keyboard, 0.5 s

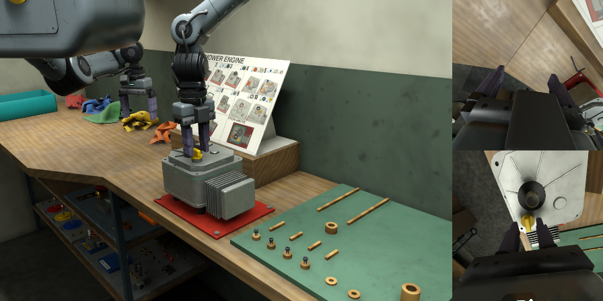R -88 335 944, 0 100 0, 81 0 59, 36. L -304 328 1286, 0 100 0, 94 0 -35, 94. Base. Camera 521, -1 34 94, 100 4 0

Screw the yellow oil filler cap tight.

R> x36
